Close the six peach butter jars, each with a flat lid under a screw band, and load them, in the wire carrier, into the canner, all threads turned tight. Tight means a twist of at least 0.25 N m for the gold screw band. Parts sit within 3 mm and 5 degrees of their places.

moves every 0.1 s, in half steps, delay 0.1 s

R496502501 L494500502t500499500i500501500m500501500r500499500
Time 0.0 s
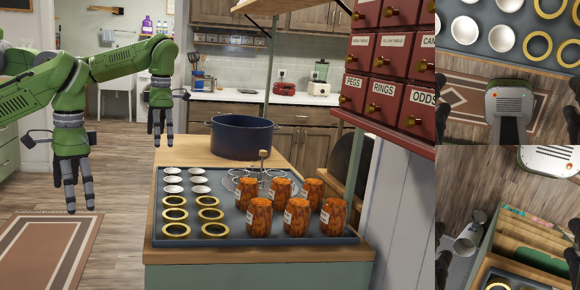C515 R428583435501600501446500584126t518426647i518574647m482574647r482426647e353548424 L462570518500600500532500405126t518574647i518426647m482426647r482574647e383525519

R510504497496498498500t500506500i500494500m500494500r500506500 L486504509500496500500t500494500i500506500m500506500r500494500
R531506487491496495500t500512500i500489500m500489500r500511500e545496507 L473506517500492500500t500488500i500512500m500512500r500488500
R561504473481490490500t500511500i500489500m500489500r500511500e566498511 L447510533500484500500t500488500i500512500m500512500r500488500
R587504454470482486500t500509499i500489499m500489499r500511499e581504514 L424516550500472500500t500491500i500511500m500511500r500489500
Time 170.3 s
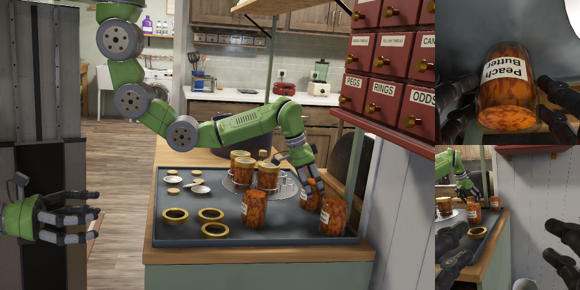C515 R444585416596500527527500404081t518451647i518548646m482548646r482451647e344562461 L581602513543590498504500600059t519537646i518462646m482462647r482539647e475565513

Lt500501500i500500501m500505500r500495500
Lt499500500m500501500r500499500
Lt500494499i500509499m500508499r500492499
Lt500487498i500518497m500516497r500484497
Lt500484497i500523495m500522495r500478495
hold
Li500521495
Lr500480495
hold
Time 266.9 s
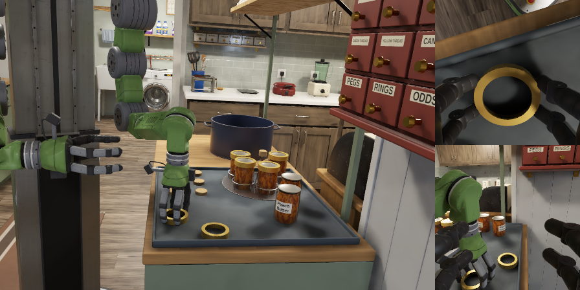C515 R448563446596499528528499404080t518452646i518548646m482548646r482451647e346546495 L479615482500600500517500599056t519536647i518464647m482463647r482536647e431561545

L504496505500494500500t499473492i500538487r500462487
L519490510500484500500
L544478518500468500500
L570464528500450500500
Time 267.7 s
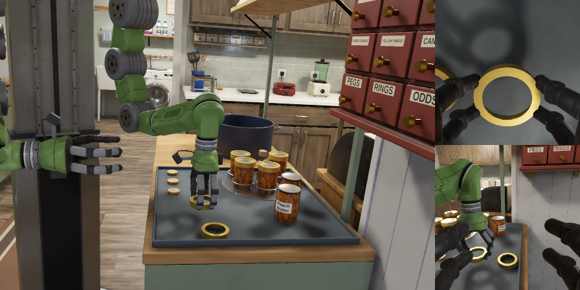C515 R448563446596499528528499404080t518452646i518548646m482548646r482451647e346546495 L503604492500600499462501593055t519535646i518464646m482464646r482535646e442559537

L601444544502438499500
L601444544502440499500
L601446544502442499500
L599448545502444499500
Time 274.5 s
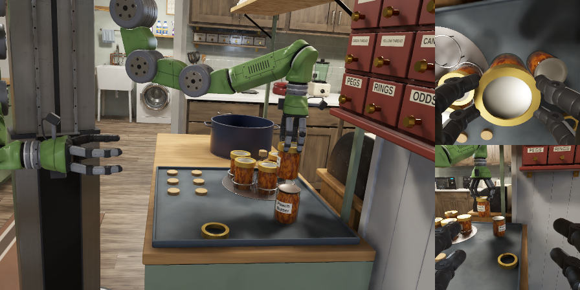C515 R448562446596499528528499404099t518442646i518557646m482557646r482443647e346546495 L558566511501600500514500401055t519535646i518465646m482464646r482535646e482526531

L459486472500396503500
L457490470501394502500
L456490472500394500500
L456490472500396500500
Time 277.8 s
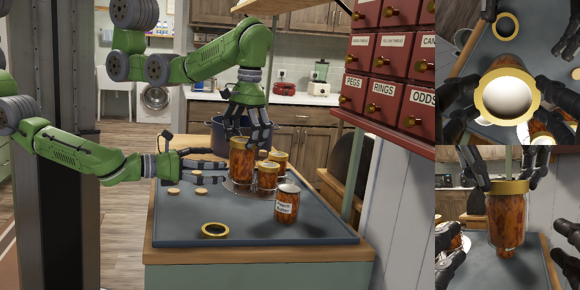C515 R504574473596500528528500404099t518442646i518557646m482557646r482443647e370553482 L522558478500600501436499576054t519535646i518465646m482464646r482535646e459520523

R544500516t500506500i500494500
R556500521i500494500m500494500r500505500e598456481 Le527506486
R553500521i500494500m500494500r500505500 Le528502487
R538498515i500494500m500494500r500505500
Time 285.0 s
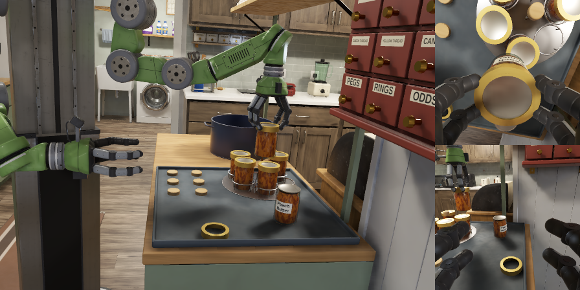C515 R454564450596500527527500404080t518452646i518548646m482548646r482451647e345547495 L545558536501600500587499550054t519535646i518465646m482464646r482535646e468523542

R454490476 L493498620500406500500i503537487m503537487r503463487
R472498484 L489498618500404500500i503537487m503537487r503463487
L487498617500402500500i503537487m503537487r503463487
L488506608502408499500i503537487m503537487r503463487
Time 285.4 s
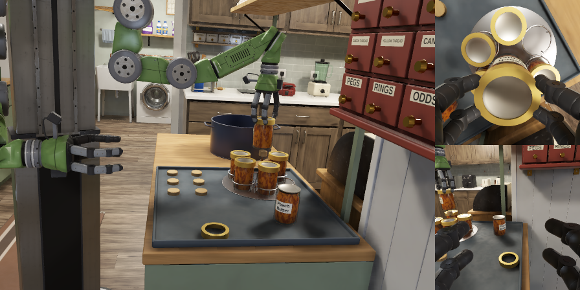C515 R448563447596500528528500404080t518452646i518548646m482548646r482451647e346547496 L544558559500600499540500592054t519535646i518465646m482464646r482535646e468523549

L488520590502424499500i503537487m503537487r503463487
L490528563500446500500i503537487m503537487r503463487
L491524536500468500500i503537487m503537487r503463487
L493514516502484499500i503537487m503537487r503463487
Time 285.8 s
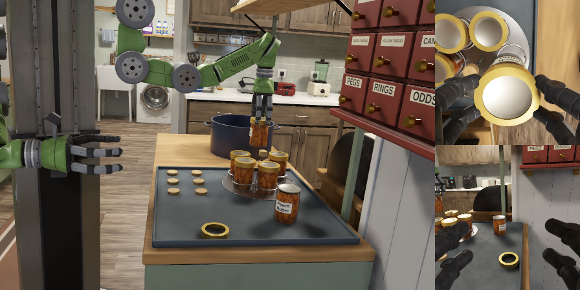C515 R448563447596500528528500404080t518452646i518548646m482548646r482451647e346547495 L544563577500600500490501599054t519535646i518465646m482464646r482535646e470528557

L491504505502494499500i503537487m503537487r503463487
Li503537487m503537487r503463487
Li503537487m503537487r503463487
R493500501 Li503537487m503537487r503463487
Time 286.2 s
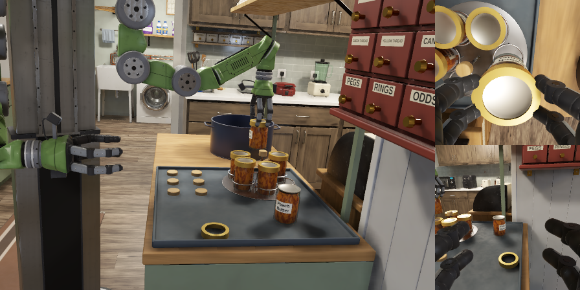C515 R448563447596500528528500404080t518452646i518548646m482548646r482451647e346547495 L544565578501600500485500599054t519535646i518465646m482464646r482535646e470530557

Li503537487m503537487r503463487
Li503537487m503537487r503463487
L492494499i503537487m503537487r503463487
R492500499 Li504537487m504537487r503463487
L492494499i504537487m504537487r504463487
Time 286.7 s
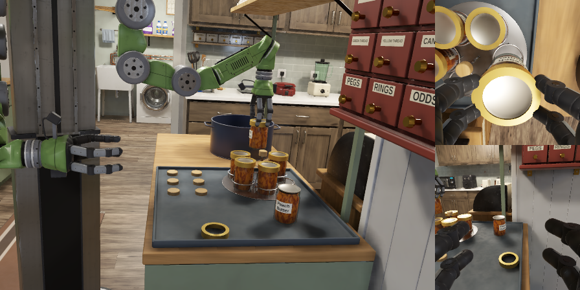C515 R448563447596500528528500404080t518452646i518548646m482548646r482451647e346547495 L544565578501600500485500599054t519535646i518465646m482464646r482535646e470530557

Li504537487m504537487r504463487
Li504537487m504537487r504463487
Li504537487m504537487r504463487
L491512502i504537487m504537487r504463487
L493534504500498503500i504537487m504537487r504463487e525520502
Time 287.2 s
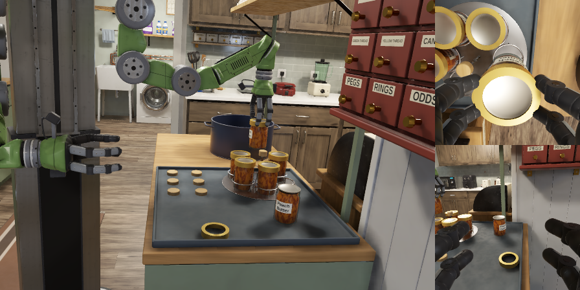C515 R448562447596500528528500404080t518452646i518548646m482548646r482451647e346547495 L544565578501600500485500599054t519535646i518465646m482464646r482535646e470531557

R494502499 L494560505i504537487m504537487r504463487e521526501
L495576504500500500500i504537487m504537487r504463487
L494578499i504537487m504537487r504463487
L494568499i504537487m504537487r504463487
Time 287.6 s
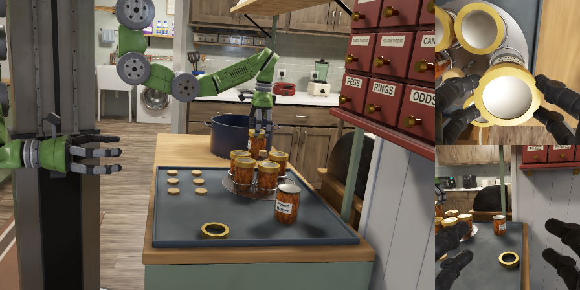C515 R448563447596500528528500404080t518452646i518548646m482548646r482451647e346547495 L544580578499600500485500599054t519535646i518465646m482464646r482535646e469539557

L493556501i504537487m504537487r504463487
L493540501i504537487m504537487r504463487
L492526499i504537487m504537487r504463487
L492516499i504537487m504537487r504463487
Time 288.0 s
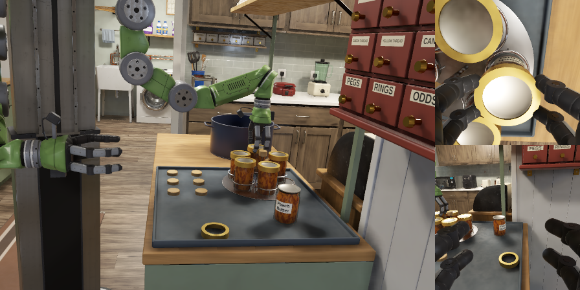C515 R448563447596500528528500404080t518452646i518548646m482548646r482451647e346547495 L544591578499600500485500599054t519535646i518465646m482464646r482535646e468544557

L493508501i504537487m504537487r504463487
L493502501i504537487m504537487r504463487
L491502502i504537487m504537487r504463487
Li504537487m504537487r504463487
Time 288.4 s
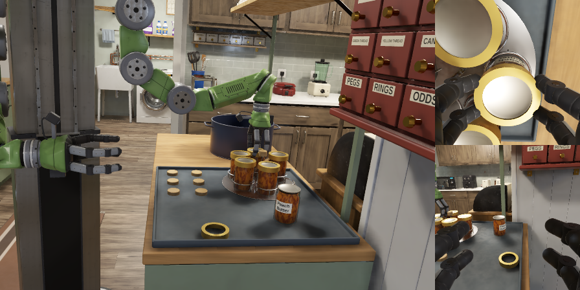C515 R448562447596500528528500404080t518452646i518548646m482548646r482451647e346547495 L544593578500600500485500599054t519535646i518465646m482464646r482535646e467545557

L493502501i504537487m504537487r504463487
Li504537487m504537487r504463487
L494496499i504537488m504537488r504463488
Li504537488m504537488r504463488
Lt498473491i504537487m504537487r504463487
Li504537487m504537487r504463487
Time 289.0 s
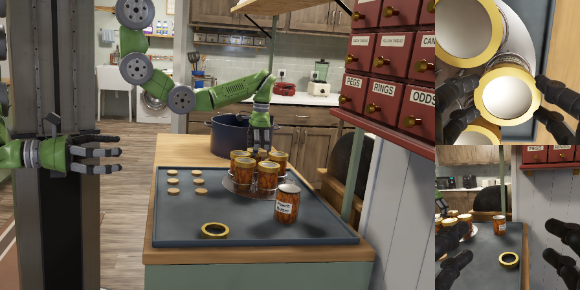C515 R448563447596500528528500404080t518452646i518548646m482548646r482451647e346547495 L543593578500600500485500599054t519535646i518465646m482464646r482535646e467545556

L494496499i504537487m504537487r504463487
Li504537488m504537488r504463488
Li504537488m504537488r504463488
Li504537488m504537488r504463488
Li504537487m504537487r504463487
L493498501t499486497i502520496m502520496r502480496
Lt500501500i500501500m500501500r500500501
Li500499500m500499500r500501500
Lt500501500i500499500m500499500r500501500
Lt500501500i500499500m500498500r500501500
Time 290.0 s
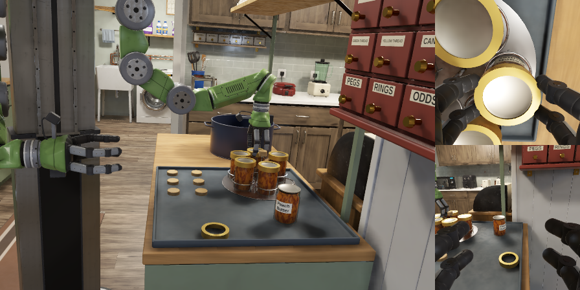C515 R448563447596500528528500404080t518452646i518548646m482548646r482451647e346547495 L543593578500600500485500599058t519537646i518463647m482463647r482537647e467545556

Lt500502500i500498500m500498500r500502500
Lt500507500i500493500m500493500r500507500
Lt499507500i500492500m500494500r500508499
Lt499504500i500495500m500496500r500505500
Li500499500
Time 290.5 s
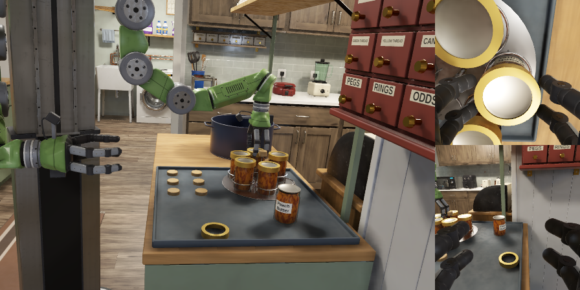C515 R448563447596500528528500404080t518452646i518548646m482548646r482451647e346547495 L543593578500600500485500599072t519544646i518456647m482456647r482544646e467545556

L494492502r500499500
L494478502r500499500
L490456490500504500500
L483430473500510500500
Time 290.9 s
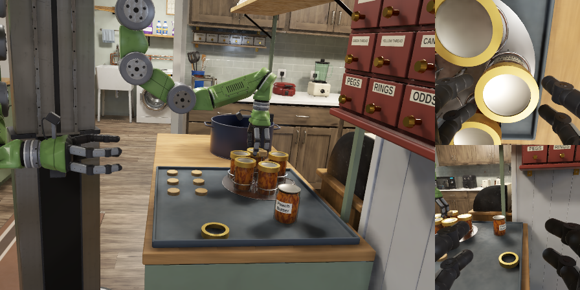C515 R448563447596500528528500404080t518452646i518548646m482548646r482451647e346547495 L543590578500600500485500599072t518544646i518456647m482456647r482544646e467543556

L474432444500518500500
L463464408498530501500
Re509506482 L458490387498538501500e483490460
L457500382498542501500
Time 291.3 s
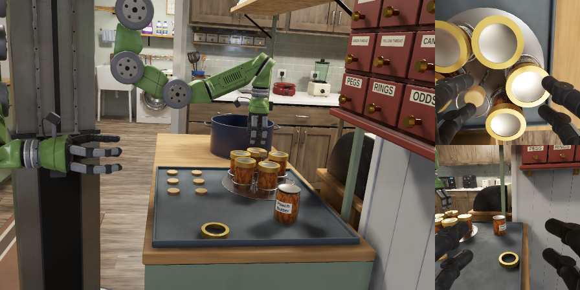C515 R448562447596500528528500404080t518452646i518548646m482548646r482451647e346547495 L539579566501600500499500600072t518544646i518456647m482456647r482544647e463540552

L457506382498546501500
L456514383498546501500
L457518385498546501500
L457524385498548501500
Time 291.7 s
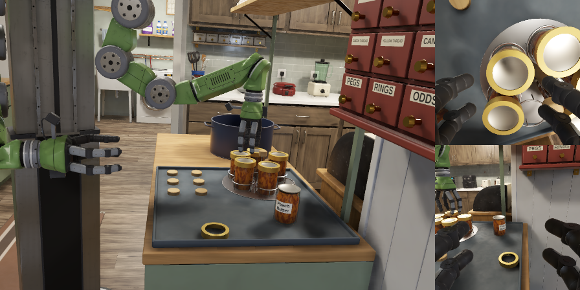C515 R448563447596500528528500404080t518452646i518548646m482548646r482451647e346548496 L531580541500600500531500595072t518544646i518456647m482456647r482544647e454540544

L457530385498548501500
L458534387498548501500
L460538388497546500500
L460544388497546500500
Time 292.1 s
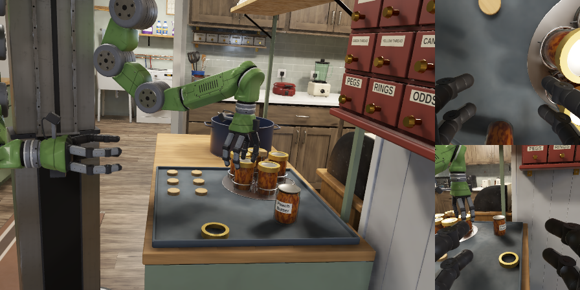C515 R448563447596500528528500404080t518452646i518548646m482548646r482451647e346547496 L523587513500600501566500576072t518544646i518456647m482456647r482544647e448545538

L459546391499546498500
L459544391499546498500
L459544391497544500500
L459544391497542500500
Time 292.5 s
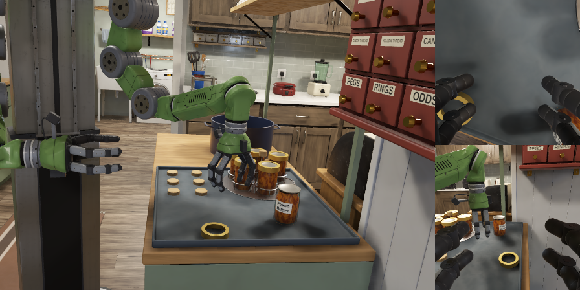C515 R448563447596500528528500404080t518452646i518548646m482548646r482451647e346547496 L516596492500600501585499553072t518544646i518456647m482456647r482544647e448547534

L463540398497536500500
L467534413497532500500
L474526434497524500500
L480518457497516500500
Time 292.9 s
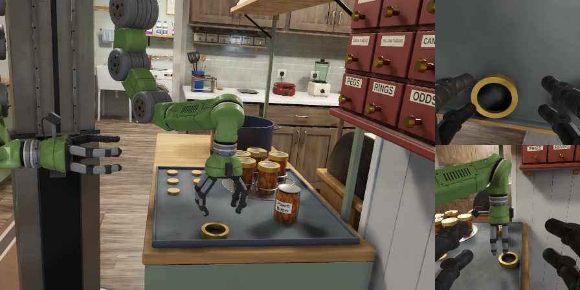C515 R448563447596500528528500404080t518452646i518548646m482548646r482451647e346547496 L508605469500600501597500525072t518544646i518456647m482456647r482544647e451549523

L488510479
hold
L494500499
hold
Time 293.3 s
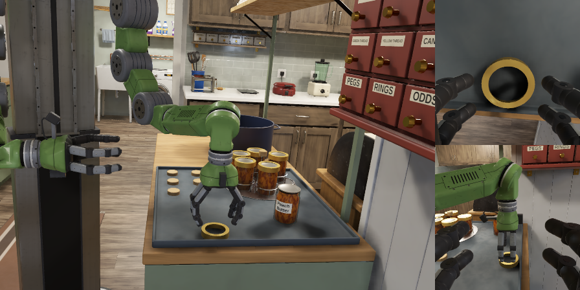C515 R448562447596500528528500404080t518452646i518548646m482548646r482451647e346547496 L507607464500600500598500521072t518544646i518456647m482456647r482544647e451549522

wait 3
L497500503
hold
L497502503
hold
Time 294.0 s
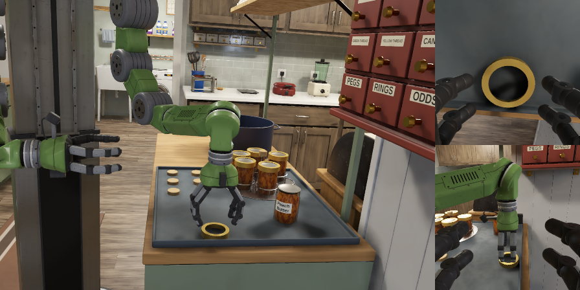C515 R448563447596500528528500404080t518452646i518548646m482548646r482451647e346547496 L507607464500600500598500521072t518544646i518456647m482456647r482544647e451549522

hold
L497524503500506500500
L497546503502510499500
L497538503
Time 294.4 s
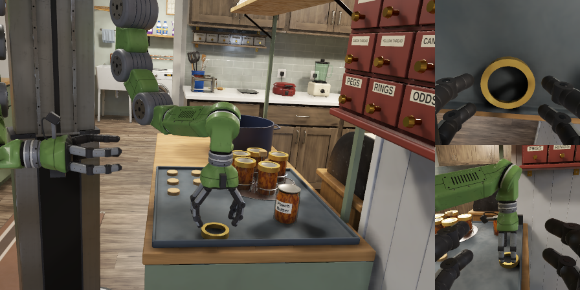C515 R448563447596500528528500404080t518452646i518548646m482548646r482451647e346547496 L507611464500600500598500518072t518544646i518456647m482456647r482544647e452550522

L495520504499502498500
L495508504
L494504502
hold
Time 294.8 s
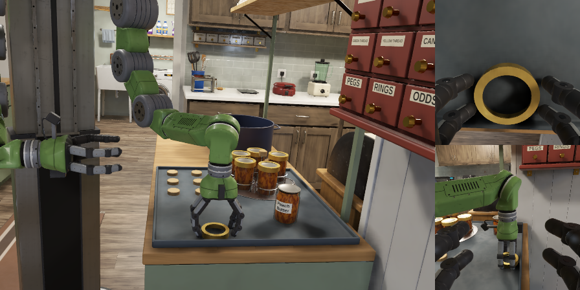C515 R448563447596500528528500404080t518452646i518548646m482548646r482451647e346547496 L507615464500600500599500516072t518544646i518456647m482456647r482544647e451551522

hold
hold
Lt500495500i500505500m500505500r500495500
hold
Lt500495500i500505500m500505500r500495500
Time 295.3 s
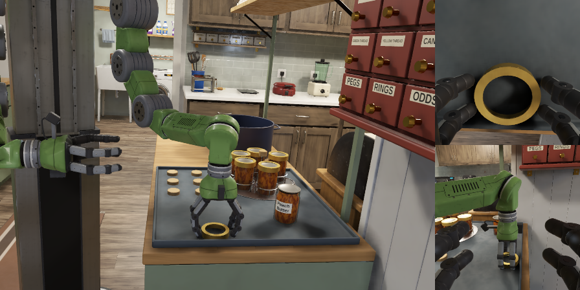C515 R448563447596500528528500404080t518452646i518548646m482548646r482451647e346547496 L507615464500600500599500516066t518540646i518459647m482459647r482541647e451551522

Lt500495500i500505500m500505500r500495500
Lt500495500i500505500m500505500r500495500
Lt500501500i500501500m500501500r500495500
Lt500495500i500508499m500508499r500492499
Lt500484497i500523495m500523495r500478495
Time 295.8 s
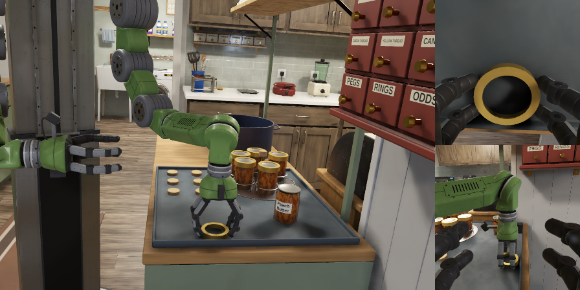C515 R448563447596500528528500404080t518452646i518548646m482548646r482451647e346547496 L507615464500600500599500516062t518539646i518461647m482461647r482538647e451551522

Lt500474493i500537489m500537489r500465489
Lt500472492i500540487m500539487r500461487
L501494504500496500500i500539487
L506482508500484500500
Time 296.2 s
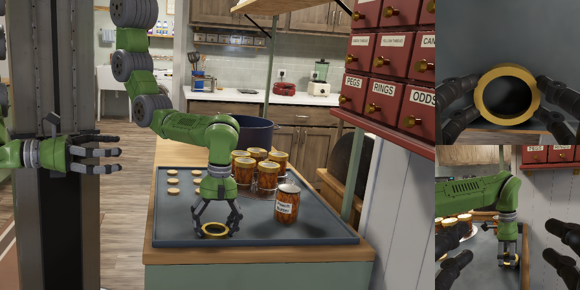C515 R448563447596500528528500404080t518452646i518548646m482548646r482451647e346547496 L507615464500600500599500516057t519536646i518463646m482464646r482536646e451551522

L519466513500464500500
L535452523500438500500
L550442529502418499500
L556444534502408499500
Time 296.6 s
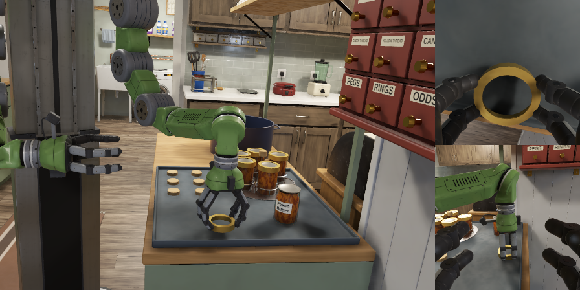C515 R448563447596500528528500404080t518452646i518548646m482548646r482451647e346547496 L514607468500600500587500550057t519536646i518463646m482464646r482535646e455548522

L558446535500404500500
L558446535501402502500
L558446535501402502500
L558446535502402499500
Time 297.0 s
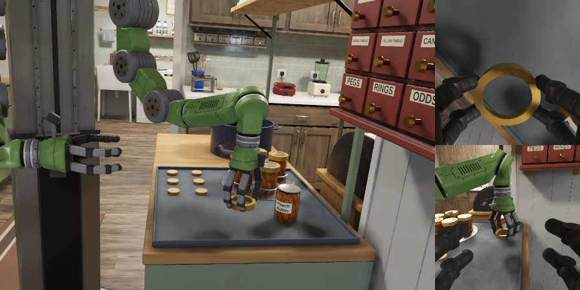C515 R448563447596500528528500404080t518452646i518548646m482548646r482451647e346547496 L527595475500600500531500595057t519536646i518463646m482464646r482535646e464544521

L559452537502402499500
L560460538500400500500
L561470540500396500500
L563478542502394499500
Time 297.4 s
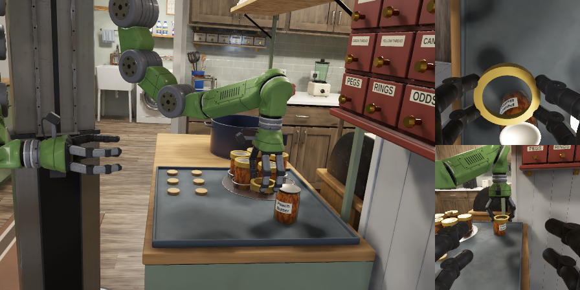C515 R448563447596500528528500404080t518452646i518548646m482548646r482451647e346547496 L540586481500600500467500594057t519536646i518463646m482464646r482535646e471541521

L557482538502402499500
L549484535502416499500
L534488526500436497500
L518492519500458497500
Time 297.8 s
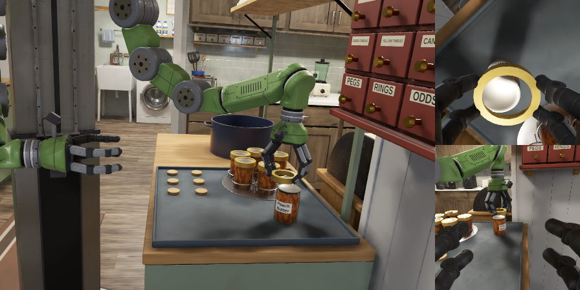C515 R448563447596500528528500404080t518452646i518548646m482548646r482451647e346547496 L555583490499600501409499542057t519536646i518463646m482464646r482535646e483536522

L506492513502478499500
hold
hold
hold
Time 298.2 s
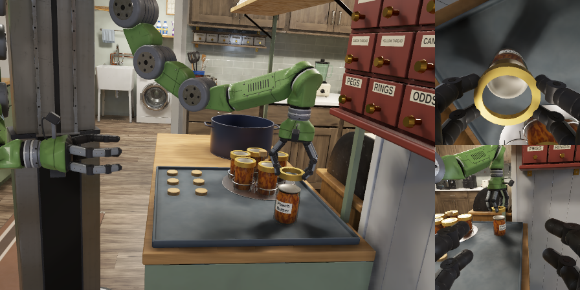C515 R448562447596500528528500404080t518452646i518548646m482548646r482451647e346547496 L558582491500600501404500528057t519536646i518463646m482464646r482535646e485535522

L493518504499500498500
L493536504i501539487m501537487r501463487
L491536505i501539487m501537487r501463487
L493522504i501539488m501537488r501463488
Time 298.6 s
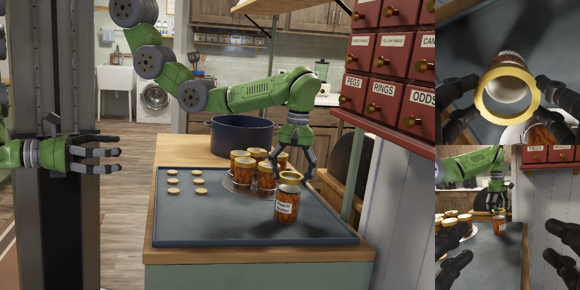C515 R448563447596500528528500404080t518452646i518548646m482548646r482451647e346547496 L558586491500600500404500528057t519536646i518463646m482464646r482535646e484537522

L493512504i501539488m501537488r501463488
L493506504i501539488m501537488r501463488
L491506505i501539488m501537488r501463488
L493506504i501539488m501537488r501463488
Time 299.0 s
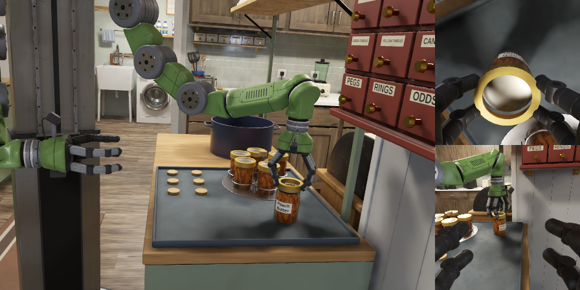C515 R448563447596500528528500404080t518452646i518548646m482548646r482451647e346547496 L558590491500600500404500528057t519536646i518463646m482464646r482535646e483538522

L493508504i501539488m501537488r501463488
L493510504i501539488m501537488r501463488
L493508504i501539488m502537488r502463488
L493506504i502539488m502537488r502463488
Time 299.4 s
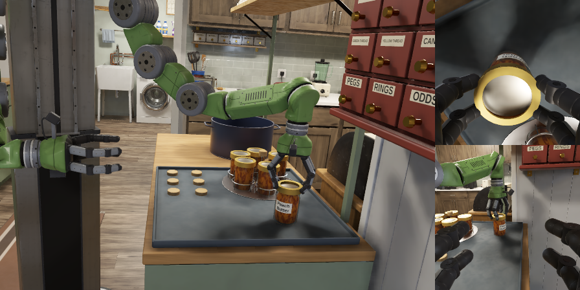C515 R448563447596500528528500404080t518452646i518548646m482548646r482451647e346547496 L558592491500600500404500528057t519536646i518463646m482464646r482536646e483539523

Li502538488m502537488r502463488
Li502538488m502537488r502463488
Li502539488m502537488r502463488
Li502538488m502537488r502463488
L494506505500504500500i502538488m502537488r502463488
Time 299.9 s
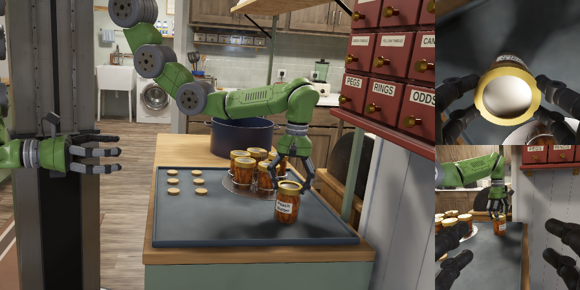C515 R447562447596500528528500404080t518452646i518548646m482548646r482451647e346547496 L558592491500600500404500528056t519536646i518463646m482464646r482536646e483539522

L494506505500518500500i502538488m502537488r502463488
L493506504502540499500i502538488m502537488r502463488
L493506504502572499500i502538487m502537488r502463488
L493506504500600500500i502538488m502537488r502463488
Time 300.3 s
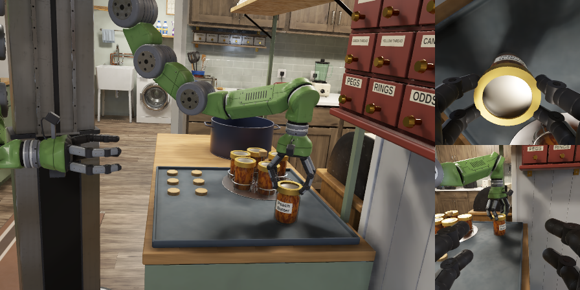C515 R447562447596500528528500404080t518452646i518548646m482548646r482451647e346547496 L558592491500600500412500548056t519536646i518463646m482464646r482536646e483538522

L493508504500612500500i502538488m502537488r502463488
L491508505502616499500i502538487m502537488r502463488
L491506505502618499500i502538487m502537488r502463488
L491508505500618500500i502538488m502537488r502463488
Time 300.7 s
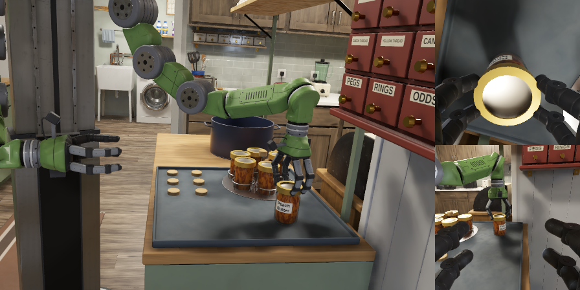C515 R447562447596500528528500404080t518452646i518548646m482548646r482451647e346547496 L558593491500600500465500594056t519536646i518463646m482464646r482535646e483538523

L491508505500618500500i502539488m502537488r502463488
L491508505500616500500i502539488m502537488r502463488
L491508505500618500500i502538488m502537488r502463488
L491508505502618499500i502538488m502537488r502463488
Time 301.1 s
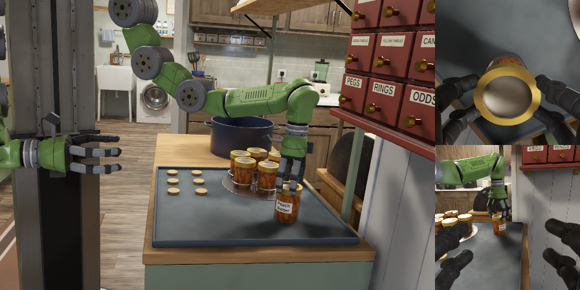C515 R447562447596500528528500404080t518452646i518548646m482548646r482451647e346547496 L558593491500600500559500581056t519536646i518463646m482464646r482535646e483536523

L492508506502618499500i502538488m502537488r502463488
L492508506500618500500i503539488m503537488r503463488
L492508506500616500500i503538488m503537488r503463488
L492508506502616499500i503538488m503537488r503463488
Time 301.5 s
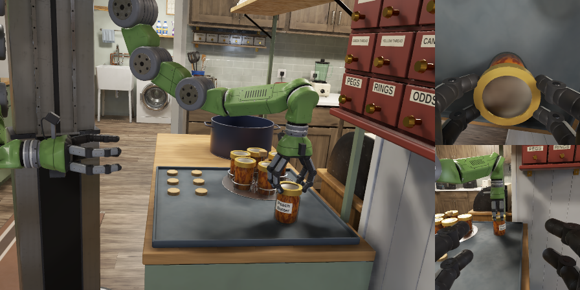C515 R447562447596500528528500404080t518452646i518548646m482548646r482451647e346547496 L558593491501600499598500517056t519536646i518463646m482464646r482535646e483535523

L492508506502618499500i503538488m503537488r503463488
L492508506503618500500i503539488m503537488r503463488
L492508506502616499500i503539488m503537488r503463488
L492508506500618500500i503539487m503537488r503463488
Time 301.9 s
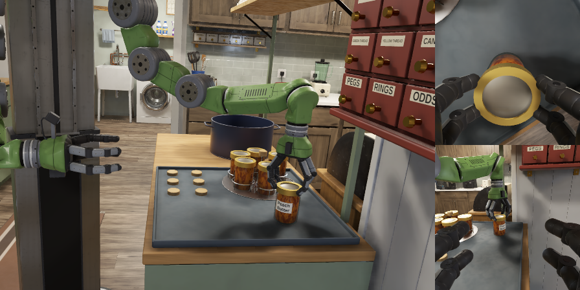C515 R447562447596500528528500404080t518452646i518548646m482548646r482451647e346547496 L558593491500600500570500428056t519536646i518463646m482464646r482535646e482533523

L494508505500618500500i503539487m503537488r503463488
L494508505502616499500i503539487m503537488r503463488
L494508505502616499500i503539487m503537488r503463488
L493508504500610500500i503539487m503537488r503463488
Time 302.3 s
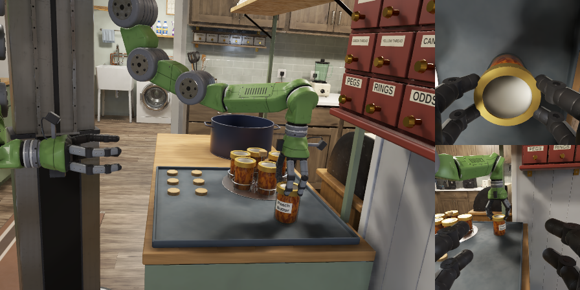C515 R447562447596500528528500404080t518452646i518548646m482548646r482451647e346547496 L558593491501600500501500400056t519536646i518463646m482464646r482536646e482531523

L493508504500584500500i503538488m503537488r503463488
L493508504500556500500i503539487m503537488r503463488
L493506504503530500500i503539487m503537488r503463488
Lt498474492i503539487m503537488r503463488
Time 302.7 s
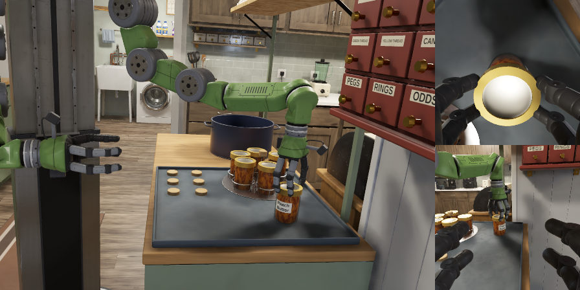C515 R447562447596500528528500404080t518452646i518548646m482548646r482451647e346547496 L558593492500600499440500420056t519536646i518463646m482464646r482536646e482529523

L493506504500502500500i503539487m503537488r503463488
Li503539487m503537488r503463488
Li503538488m503537488r503463488
Rt500497501i500503501m500503501r500497500 Li503538488m503537488r503463488
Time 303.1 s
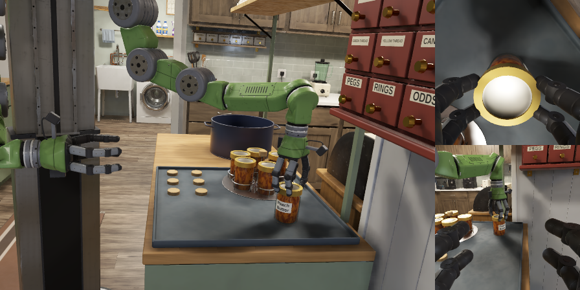C515 R448562447596500528528500404080t518452646i518548646m482548646r482451647e346547496 L558593491500600499438500421056t518536646i518463646m482464646r482536646e482529523

Rt500491501i500508501m500509501r500492500 L488502502500488500500i503538487m503537488r503463488
Rt500491500i500509500m500509500r500491500 L484498500500470500500i503539487m503537488r503463488
Ri500506500 L476488496500444500500i503538488m503537488r503463488
L469478494500422500500i503538488m503537488r503463488
